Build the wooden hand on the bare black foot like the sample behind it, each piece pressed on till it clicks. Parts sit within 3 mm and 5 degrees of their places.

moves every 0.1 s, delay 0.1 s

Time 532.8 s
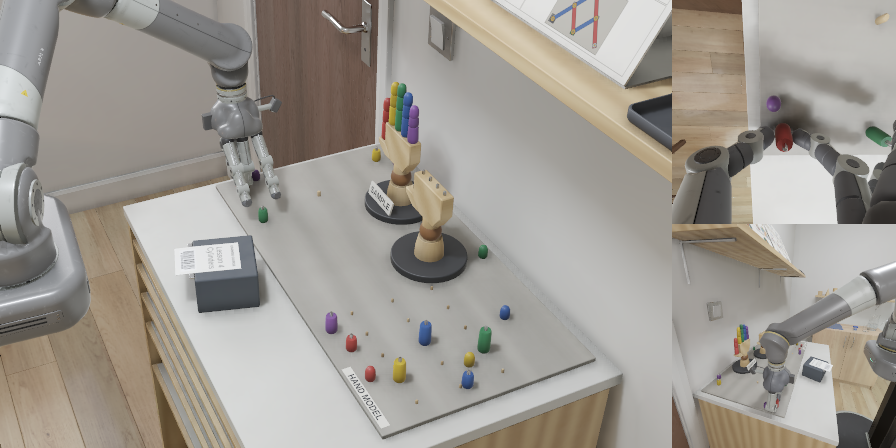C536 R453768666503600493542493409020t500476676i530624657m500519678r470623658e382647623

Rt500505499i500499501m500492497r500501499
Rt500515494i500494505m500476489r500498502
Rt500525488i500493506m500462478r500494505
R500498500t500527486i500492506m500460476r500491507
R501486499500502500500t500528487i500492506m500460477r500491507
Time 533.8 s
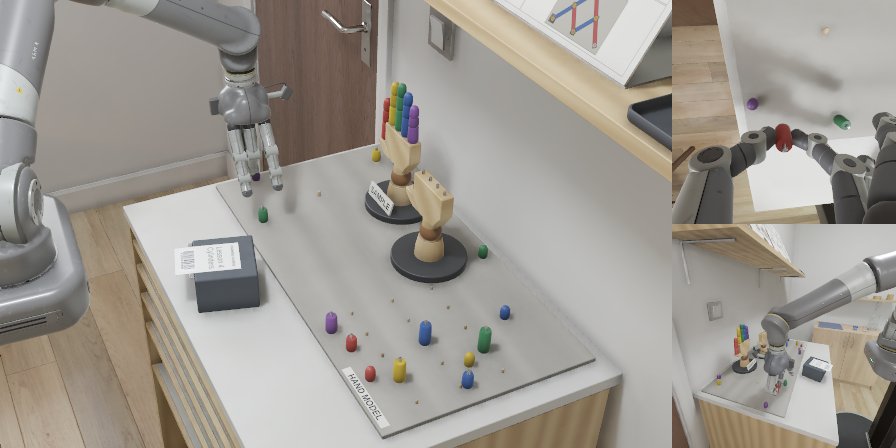C536 R462754656502600493525493403013t500480675i530607669m500516677r470607671e385639617

R537469461499526501500i500492505
R538469463500529500500i500492504
R541472463500531500500
R544477463499531500500
R547482465499530500500i500497501
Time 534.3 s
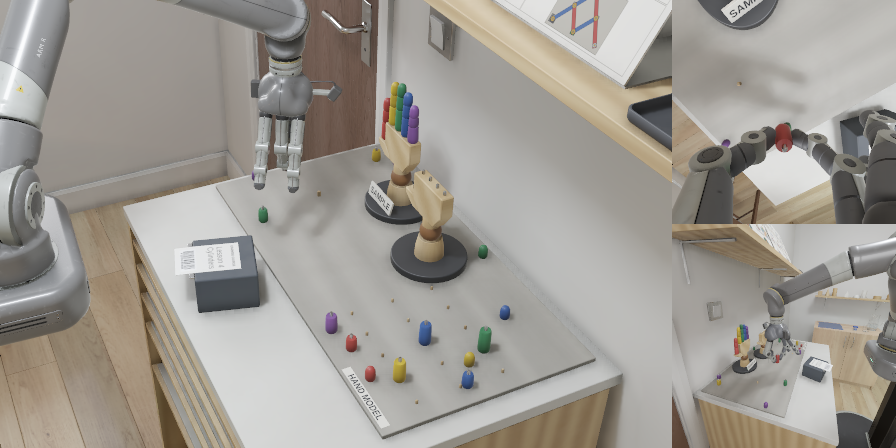C536 R482739637498600493478493403013t500480675i530597675m500516677r470608670e394637614

R549484467500529500500
R551485468500528500500
R554487472500527500500
R557490481500524500500
R558494490500520499500
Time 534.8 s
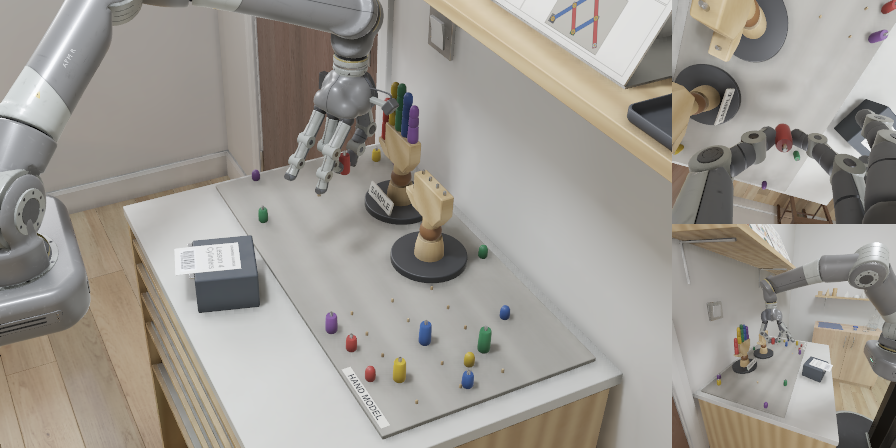C536 R509729619494600494430492429013t500480675i530594676m500516677r470608670e416645611

R551500500500514499500
R541504507501509499500
R534508510501506499500
R524515509
R514519506501500499500
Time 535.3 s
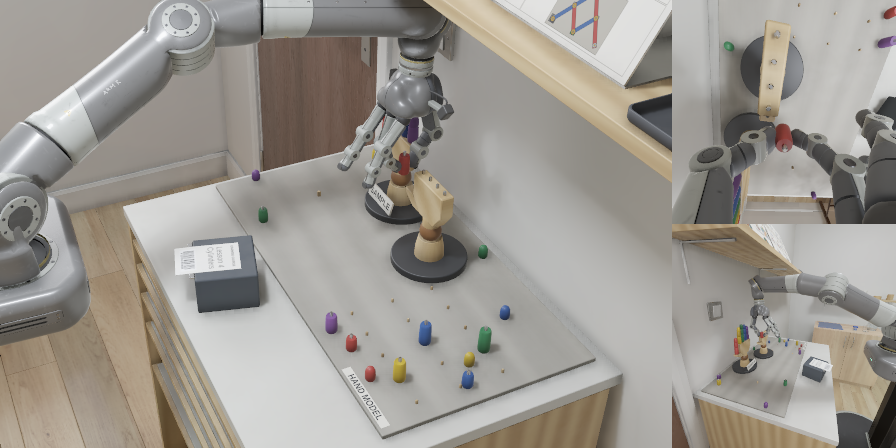C536 R535730619493600495414491450013t500480675i530594676m500516677r470608670e443663601

R505512504501500499500
hold
hold
hold
R500501499
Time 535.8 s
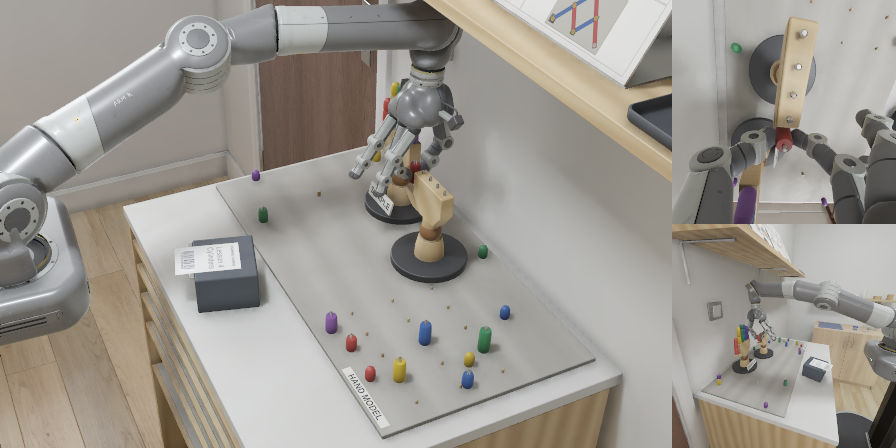C536 R538735620493600496413492451013t500480675i530594676m500516677r470608670e447668599

R501502496
R501503497
R500504499
R499505500
R499505500
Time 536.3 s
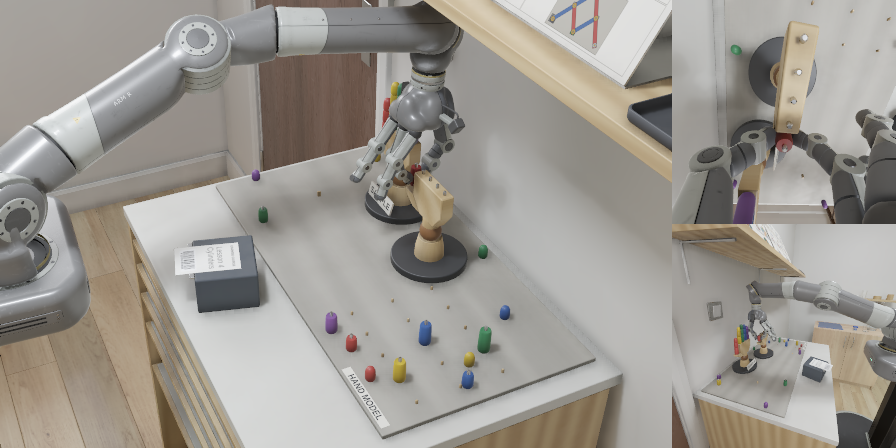C536 R539736619493600496413492451013t500480675i530594676m500516677r470608670e447668600

R500503500
hold
hold
hold
R500503500
R500507500
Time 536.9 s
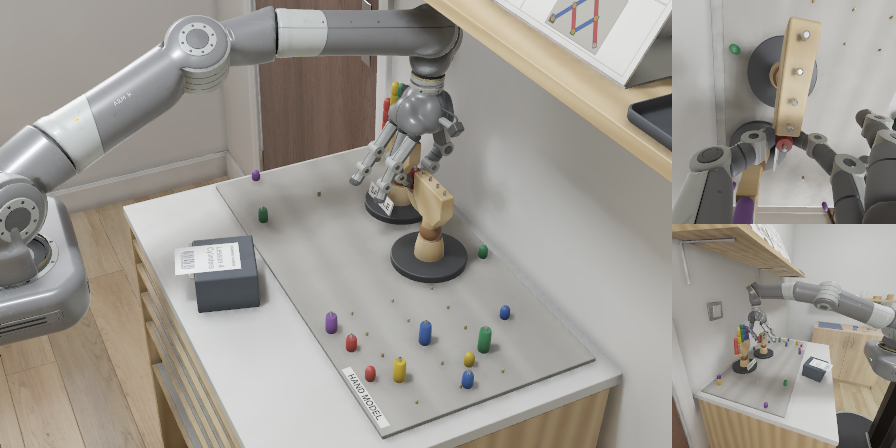C536 R539738619494600496413493451013t500480675i530594676m500516677r470608670e447668600

R500509500
R500512500
R500512499
hold
hold
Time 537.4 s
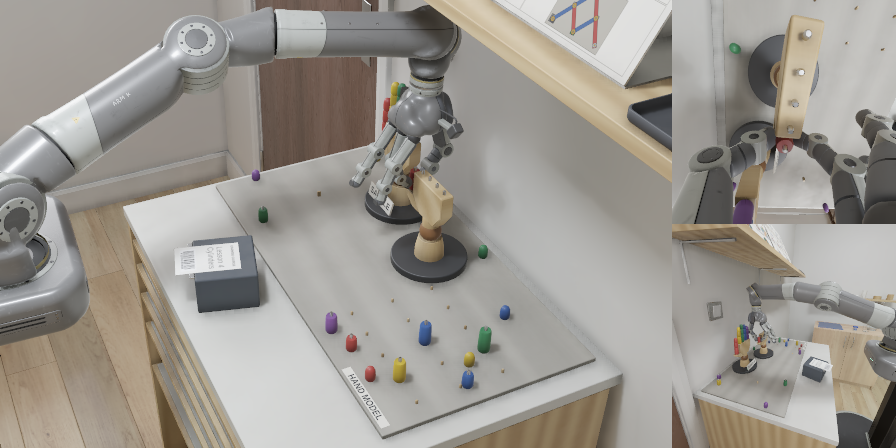C536 R539739619494600496413493451013t500480674i530594676m500517677r470608670e447668600

R500505500t500520491m500468484
R500500500t500507498m500488496
R500500500t500499500m500501500
R500498500t500498500m500502500
R500490500t500497500m500502500
R499480500t500497500m500503500
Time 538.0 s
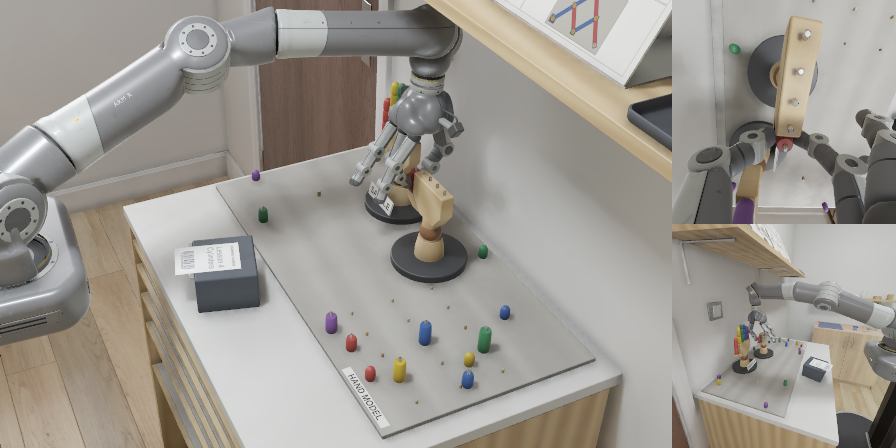C536 R539738619493600496413492451018t500478675i530594676m500519678r470608670e447668600

R497471496t500491500i500514493m500510500r500508494
R495468490t500493500i500520489
R489471477499501499500t500494501i500522486r500508494e483476506
R483477465498502499500i500516489r500509492
R479490458498502499500t500498501i500512491r500509493
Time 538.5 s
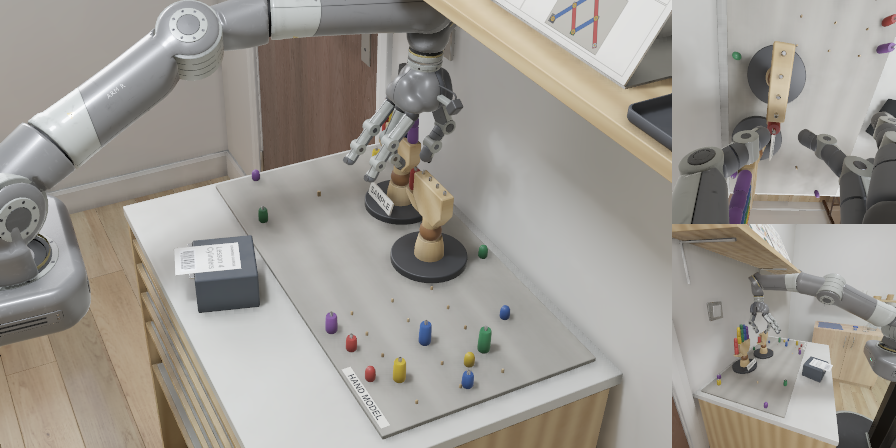C536 R536724614494600496413493451035t500470675i530611667m500528678r470615665e443659600

R478503452498502499500i500508494r500507494
R478513450497502500500
R479518450497501500500r500502498
R480523451497501500500
R481525451497502499500
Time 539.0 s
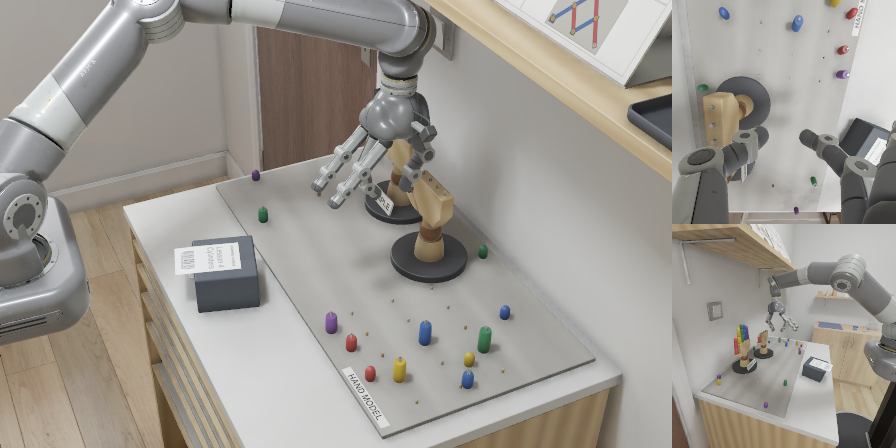C536 R524726589496600493411494454037t500469676i530624657m500529678r470624658e429647603

R481525452497502499500
R481526452496502499500
R483525451496502499500
R483524451495503499500
R485526455495502498500
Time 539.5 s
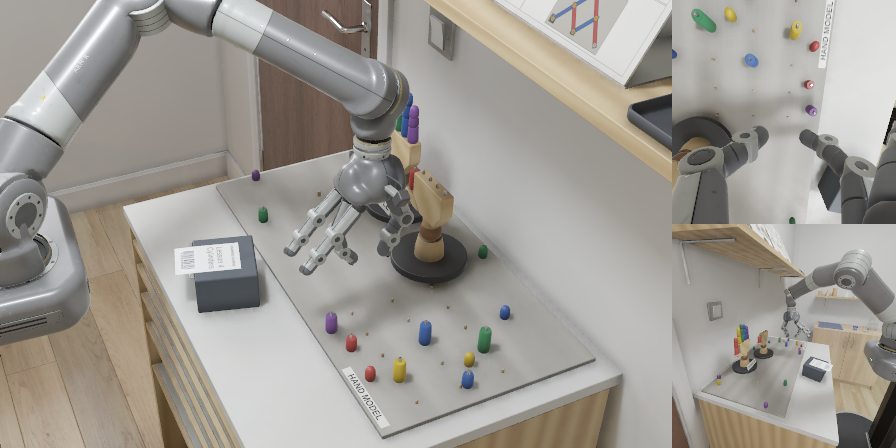C536 R513741559498599488409493458037t500469676i530624657m500530678r470625657e427645604

R487530463495501498500
R491529476496500499500e506516507
R496525488497500499500e505515507
R499514496e503508504
R500504500e500503502
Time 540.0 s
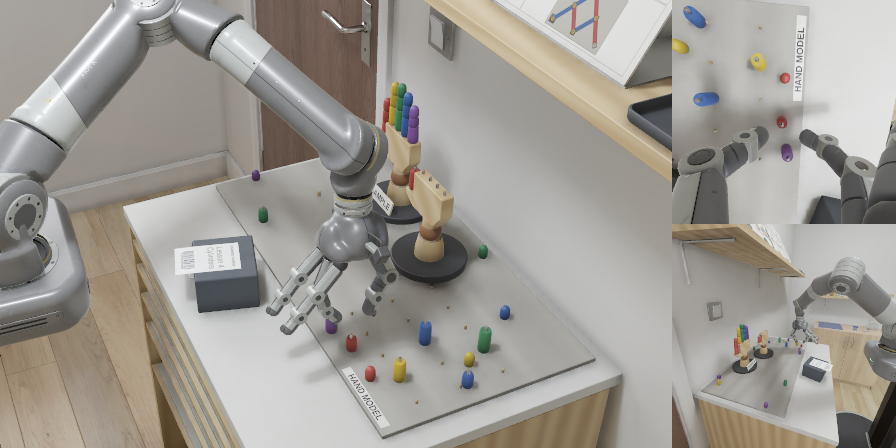C536 R508755545500598481409493460037t500469676i530624657m500530678r470625657e430650605

Re499501501
hold
R500501500t500504500m500498500
R500512499t500505500m500496500
R499524500t500505500
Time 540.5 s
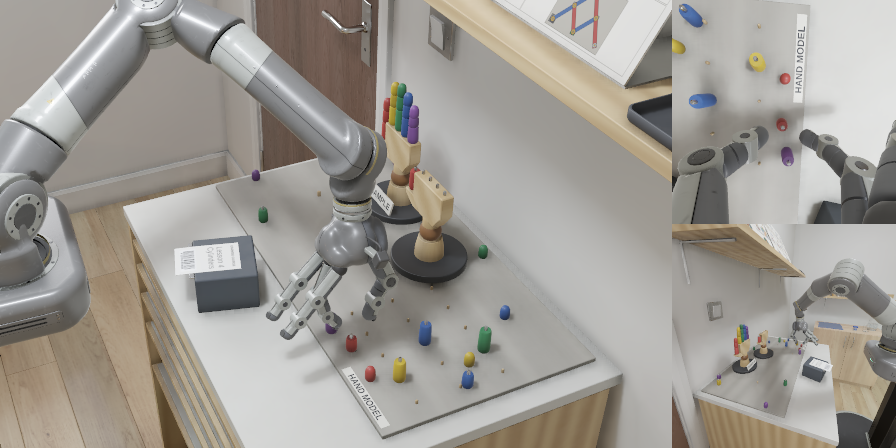C536 R508756545500598481409493460037t500469676i530624657m500529678r470625657e430651606

R499528501t500505500m500496500
R500523500t500505500m500496500
R500514499t500505500m500496500
R500507499t500505500m500496500
Rt500505500m500496500
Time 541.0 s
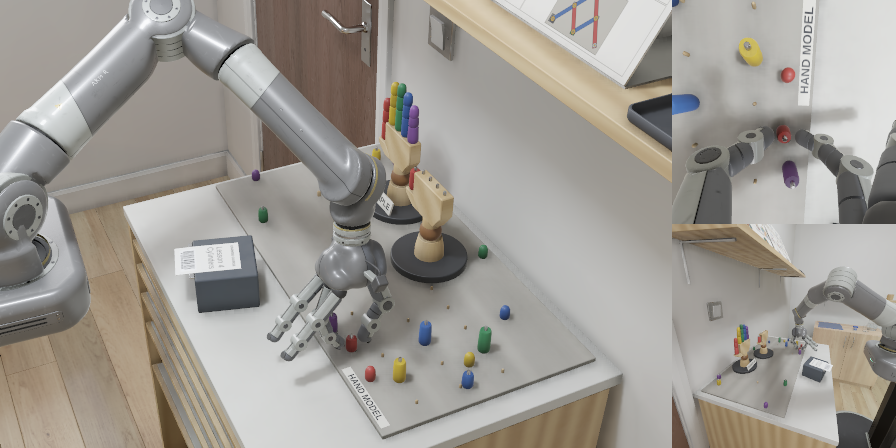C536 R508768544500598481409492460023t500477676i530624657m500523678r470625657e434657607

Rt500505500m500496500
Rt500505500m500496500
Rt500501500m500499500
Rt500509496i500499501m500485494r500497503
Rt500519491i500495504m500470486r500493506
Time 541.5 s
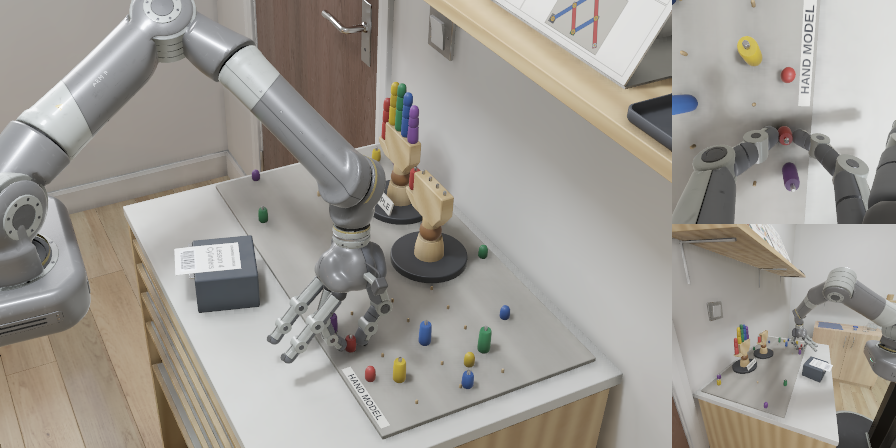C536 R508768544500598481409493460015t500481676i530624657m500520678r470625657e434657607

R500499500t500528485i500491507m500459476r500493506
R500488501i500492507m500461478r500492506
R501474504i500492506m500460477r500492506
R505464517500499500500t500526487i500492506m500460478r500492506
R511460532i500492505r500492505
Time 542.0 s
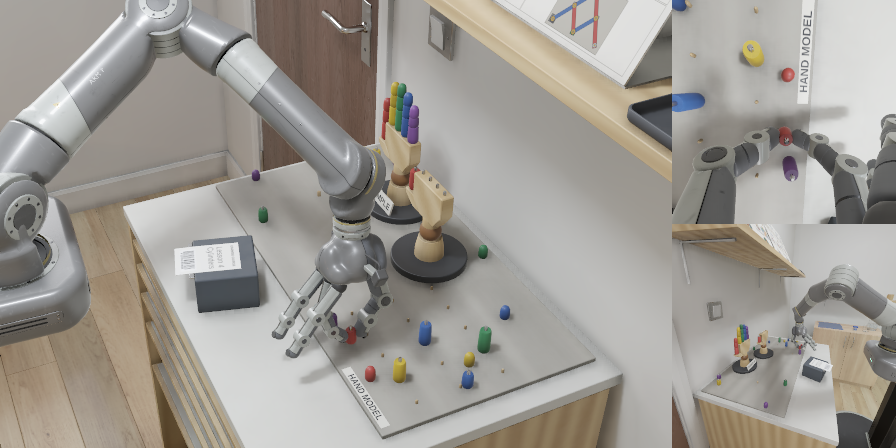C536 R508763545501598481409493460011t500484675i530615665m500518677r470615664e432654607

R516460541500498500500i500492505r500492505
R518463543i500493505r500492505
R518465544500498501500i500492504r500492505
R519467546i500495502r500492505
R518469547500499500500i500500499r500494503
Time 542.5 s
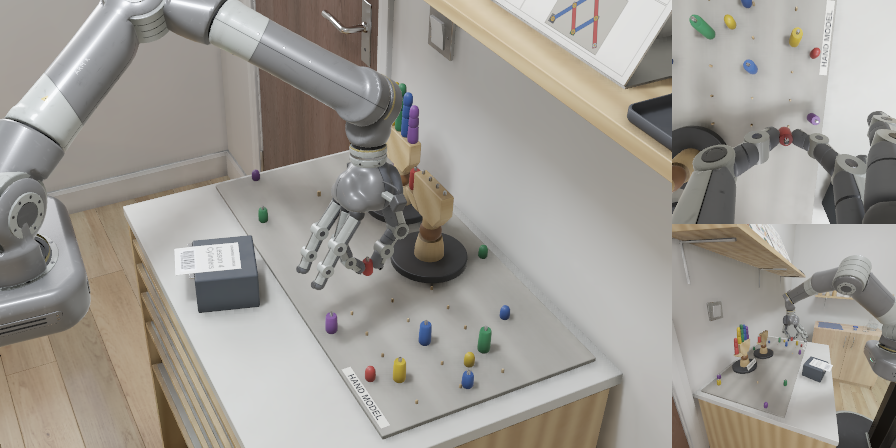C536 R516742566501598481410493457011t500484675i530604673m500518677r470603672e424649609

R517470548500498500500i500497501
R516471549i500494503
R516473550501499500500r500498500
R517477551501499500500
R518481551501499500500i500498501r500498501
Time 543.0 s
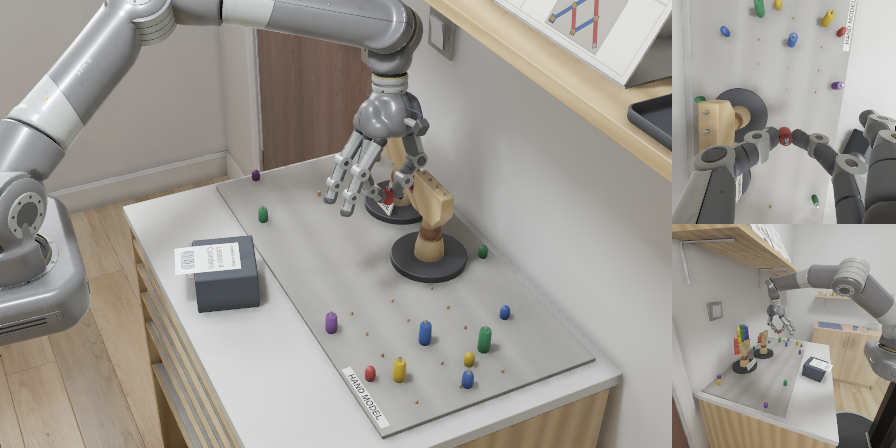C536 R526725593501598480411492455011t500484675i530597676m500518677r470597675e426651609

R520491546501498500500
R522501539
R520509530501499500500
R515516520501499500500
R509516510
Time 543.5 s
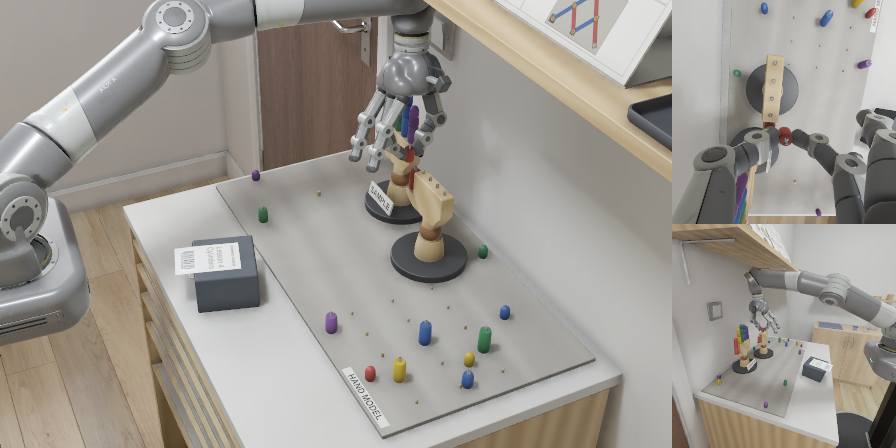C536 R536721617501598480412492453011t500484675i530595676m500518677r470595676e440663604

R504509504
R501502500501499499500
hold
hold
R502501500
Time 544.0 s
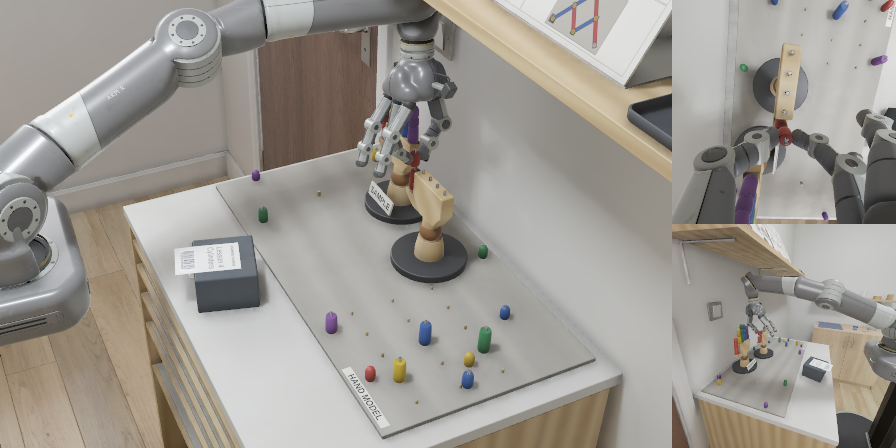C536 R538726620502598481413493452011t500484675i530595676m500518677r470595676e443666603

R503502500
R502504500
R501505500
R500505500
R500505500
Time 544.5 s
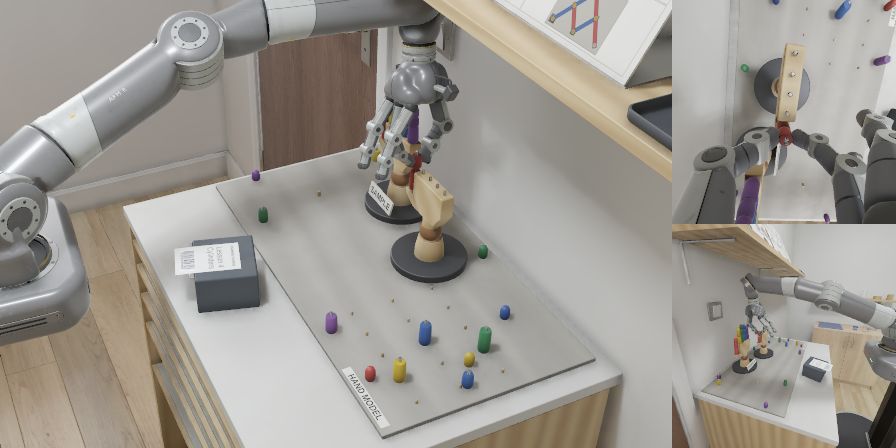C536 R539727620502598481413493452011t500484675i530595676m500518677r470595676e444668603

hold
hold
hold
R500504500
R500507500
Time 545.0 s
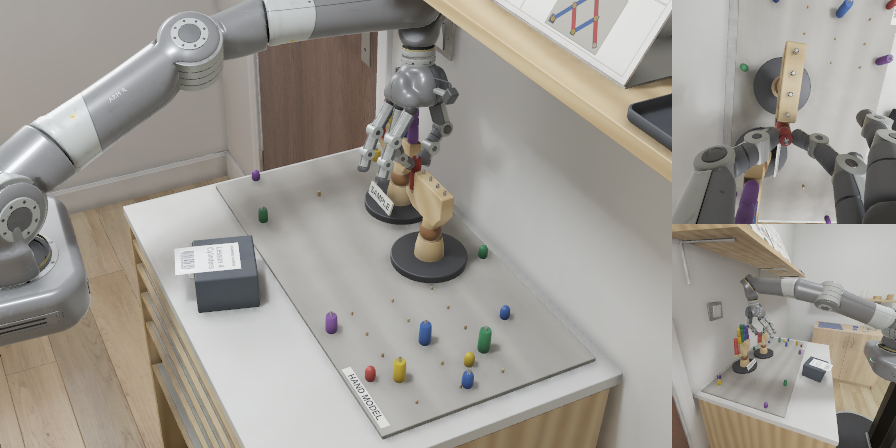C536 R539728620502598481413493452011t500484675i530595676m500518677r470595676e444668603

R500509500
R500512500
R500512500
hold
hold
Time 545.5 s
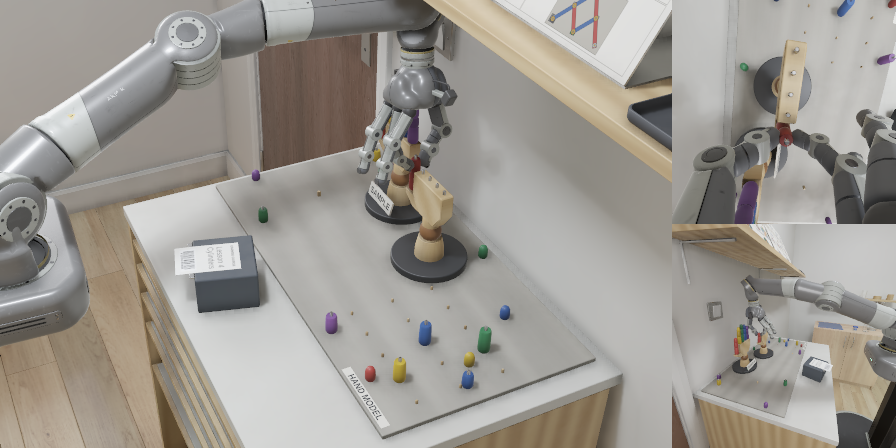C536 R539729620503598481413493452011t500484674i530595676m500518677r470595676e443668604

R500505500t500514494m500478491
R500500500t500500501m500499500
R500500500t500499500m500501500
R499498500t500498500m500502500
R499489499t500497499m500503500
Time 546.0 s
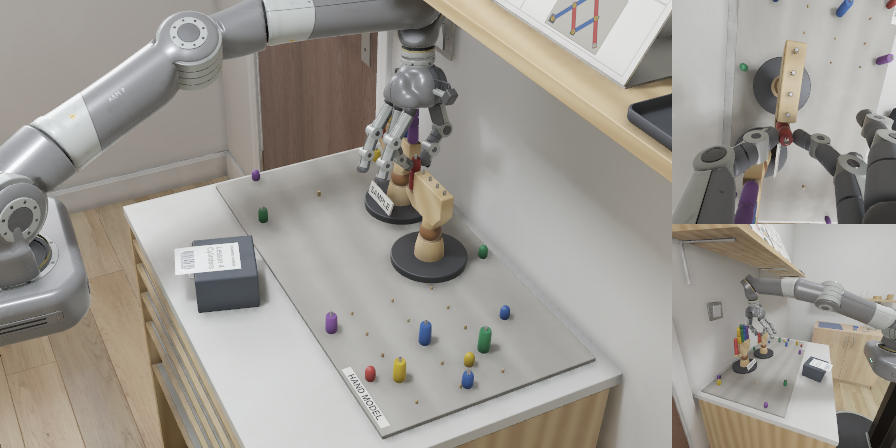C536 R539729620502598481413493452015t500482675i530595676m500520677r470595676e443668604

R498479496499500499500t500490500i500508496m500508500r500508496
R492477483498500498500t500486500i500517491m500510501r500517491
R485482470496501498500t500488501i500523486m500507501r500523486e471477516
R480493463495501498500i500519487r500519487e465480519
R477503460494500497500m500502500
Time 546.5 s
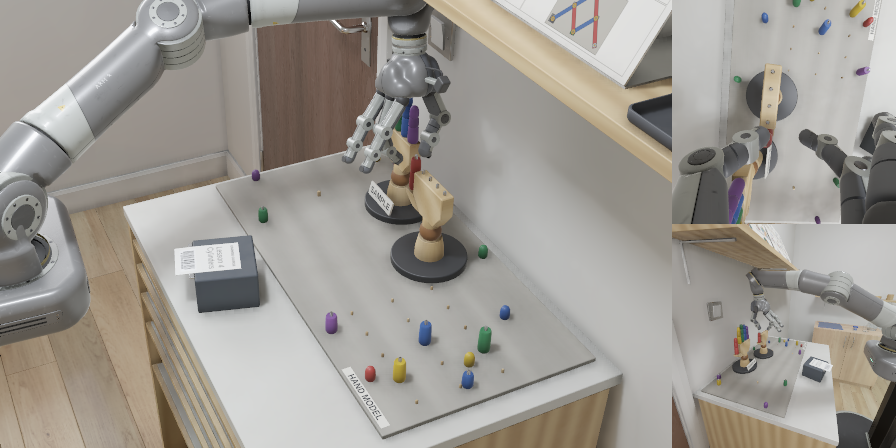C536 R534720611505597477412493453037t500469676i530613666m500529678r470613666e436660606

R474510459493500497500t500499500i500508493m500501500r500508493
R472515458493500497500
R472521457492500497500
R472523457492500496500i500502498r500502498
R473525458493500496500
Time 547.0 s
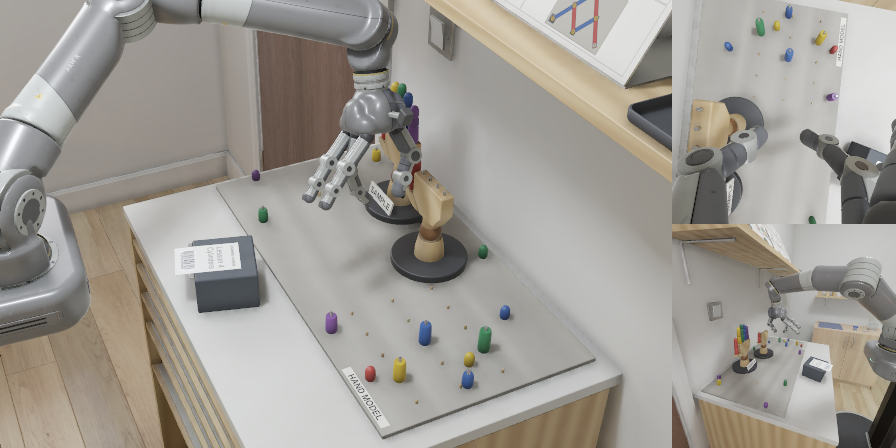C536 R520728588511594467412494453039t500468676i530624658m500530678r470624658e416653616

R474527459493501497500
R475530460493501497500
R475533463494501497500
R475533466495500498500
R478533469496500498500
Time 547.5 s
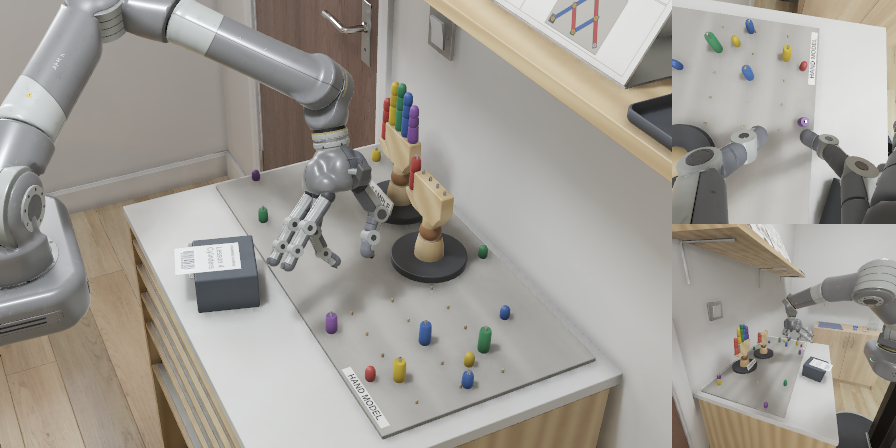C536 R505746564517588456411494454039t500468676i530625657m500530678r470625657e403657624

R483529476496500499500
R489523485
R494515493499500500500
R498507498
R499501500
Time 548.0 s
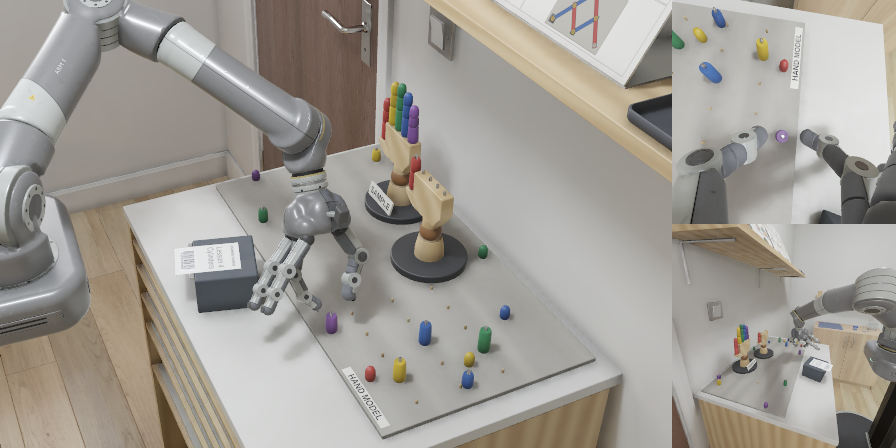C536 R499756557518587453412493454039t500468676i530625657m500530678r470625657e402662626

hold
Rm500499500
R500508500t500505500m500495500
R500522500500499499500
R500528500m500495500
R500525499t500505500m500495500
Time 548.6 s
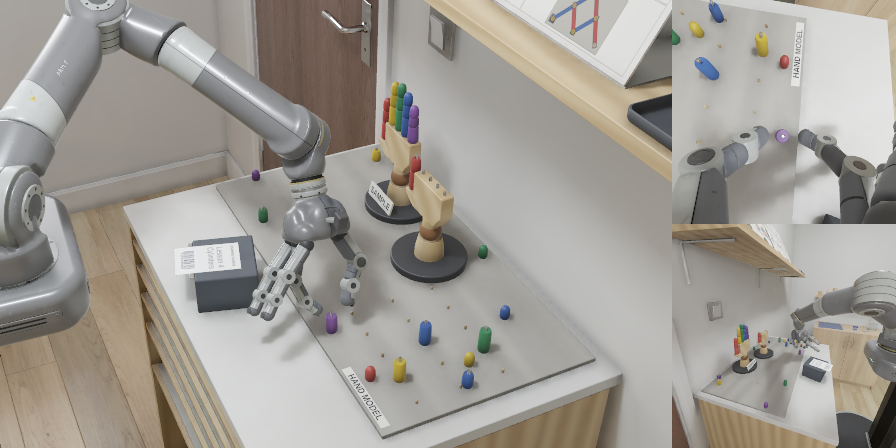C536 R499761557519586453412494453033t500470676i530625657m500527678r470625657e403664627

R500517500t500504500m500495500
R500509500t500504500m500495500
R500503500t500504500m500495500
Rt500504500m500495500
Rt500504500m500495500
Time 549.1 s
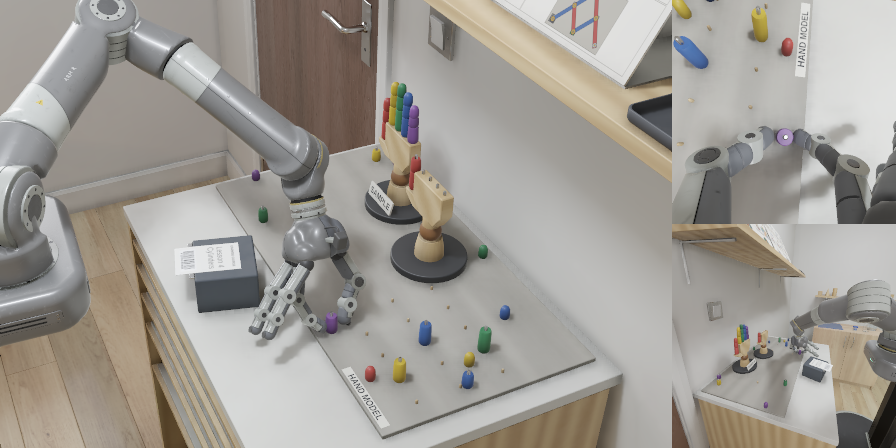C536 R499769557519586453412494453021t500476676i530625657m500520678r470625657e405669628

Rt500501500m500499499
Rt500511496i500496504m500482492r500496504
R500500500t500521491i500493506m500467483r500493506
Rt500528486i500493506m500459476r500493506
R500492501t500527487i500492506m500461477r500492506
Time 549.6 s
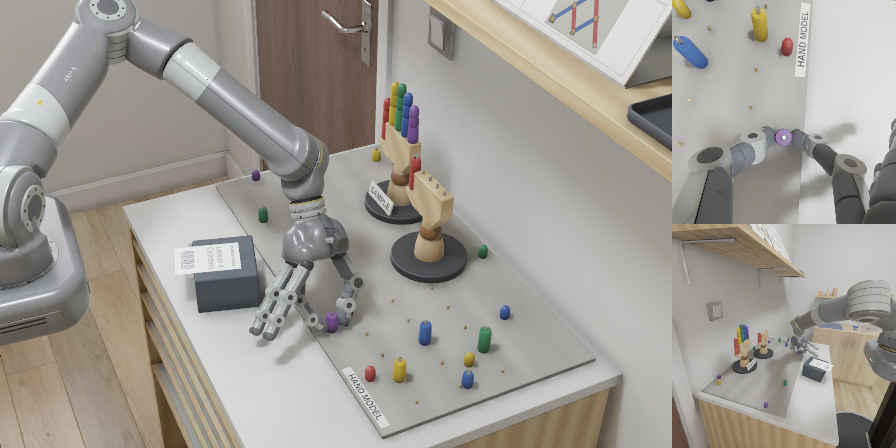C536 R499769557519586453412494453015t500479675i530622659m500517677r470622659e405668628

R501480501t500527487i500492506m500460477r500492506
R510469508i500492506r500492506
R523463519i500492505r500492505
R533462526500499501500i500492505r500492505
R535462527i500492505r500492505
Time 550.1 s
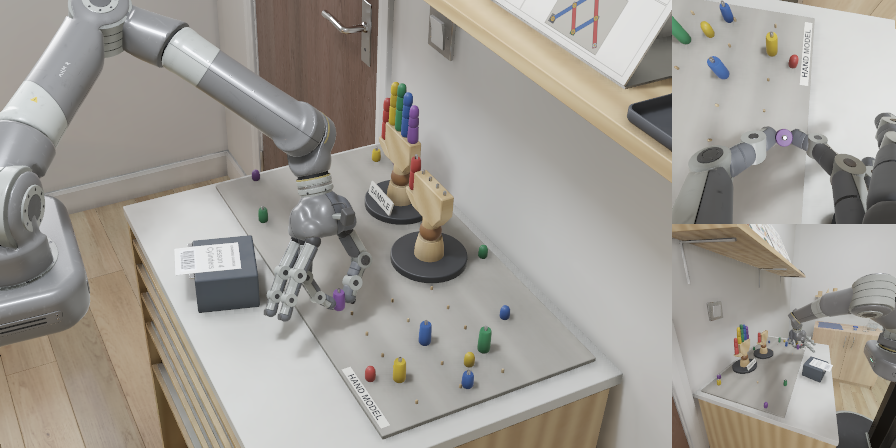C536 R506755562519586453412494453013t500480675i530609669m500516677r470609669e405664626

R536463526i500492505r500492505
R537465527500499500500i500492504r500492504
R537466527
R537466527500498499500
R536465528500497499500i500496501r500496501
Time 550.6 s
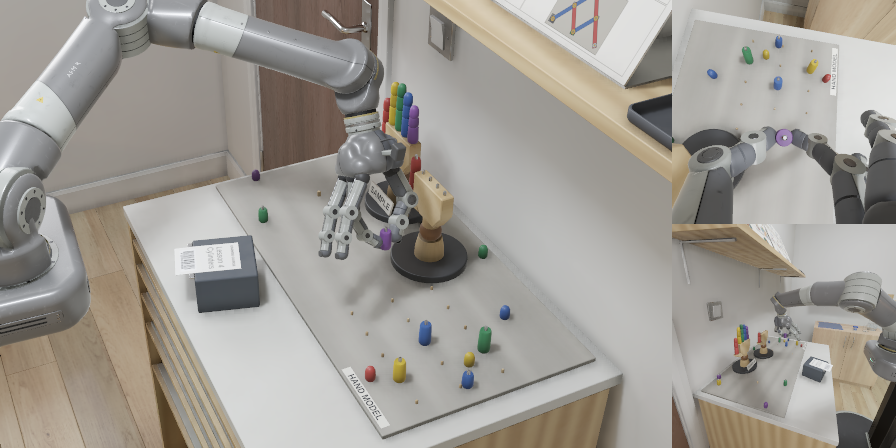C536 R524736576519586453413493452013t500480675i530598675m500516677r470598675e414663622

R535466529500497500500
R535472530501496500500
R535482531501496500500
R529496525
R520510516501498499500
